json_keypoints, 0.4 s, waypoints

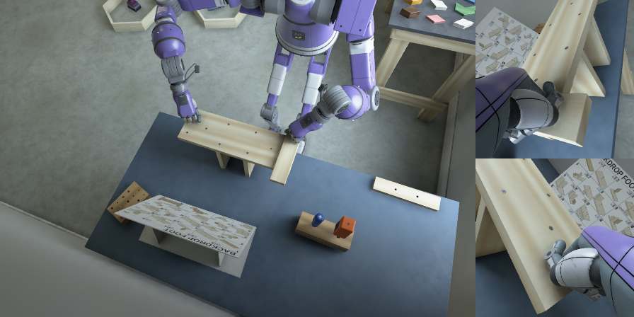R 502 -281 160, 0 -1 -100, 82 58 0, 0, tips 38 81 84, 21 43 64, 6 40 63, -10 38 59. L 455 130 179, 1 1 -100, -66 75 0, 0, tips 37 -83 85, 21 -44 63, 5 -40 64, -10 -37 59. Base. Camera 1008 196 1194, -36 -22 -91, -37 93 -8
{"right": {"points": [502.1, -280.2, 279.9, 494.2, -287.1, 160.0, 510.6, -275.6, 159.9], "thumb": [38.3, 81.4, 84.4], "index": [20.7, 43.3, 63.6], "middle": [5.8, 40.1, 62.5], "ring": [-10.1, 37.7, 58.8]}, "left": {"points": [454.6, 129.3, 299.0, 448.9, 137.5, 179.0, 462.0, 122.5, 179.0], "thumb": [36.8, -83.1, 85.4], "index": [20.5, -43.8, 63.5], "middle": [5.4, -39.8, 63.5], "ring": [-10.1, -37.3, 58.8]}, "base": [0.0, 0.0, 0.000]}

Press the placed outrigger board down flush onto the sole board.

{"right": {"points": [502.4, -280.0, 282.0, 493.7, -287.2, 162.1, 510.0, -275.7, 161.9], "thumb": [37.5, 83.2, 83.2], "index": [21.0, 41.9, 63.7], "middle": [5.7, 40.5, 62.0], "ring": [-10.1, 37.7, 58.7]}, "left": {"points": [505.2, 128.0, 303.6, 498.2, 137.0, 183.7, 511.4, 122.0, 183.5], "thumb": [38.3, -84.0, 84.5], "index": [21.0, -41.6, 63.6], "middle": [5.4, -40.8, 64.0], "ring": [-10.1, -37.3, 58.7]}}
